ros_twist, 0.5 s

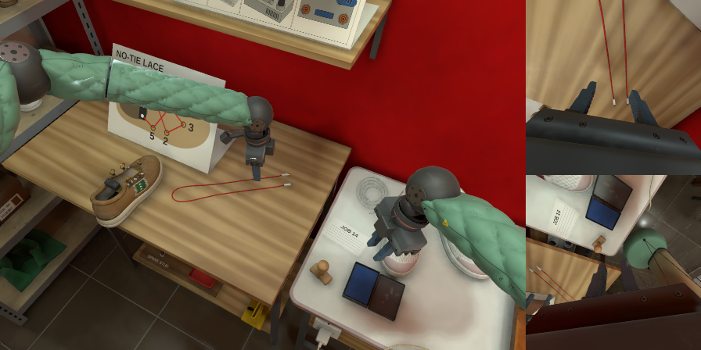R 570 -432 195, -11 24 -97, -90 -44 0, 24. L 810 -105 94, 0 -3 -100, 100 6 0, 60. Base. Camera 151 -287 928, 60 16 -79, 24 -97 -1

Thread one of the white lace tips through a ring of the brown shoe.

right_twist: {linear: {x: -0.001, y: -0.001, z: 0.000}, angular: {x: 0.00, y: 0.00, z: 0.00}}
right_gripper: {position: 0.024}
left_twist: {linear: {x: 0.037, y: -0.115, z: -0.075}, angular: {x: 0.05, y: 0.01, z: 0.41}}
left_gripper: {position: 0.050}
cmd_vel: {linear: {x: 0.000, y: 0.000}, angular: {z: 0.000}}
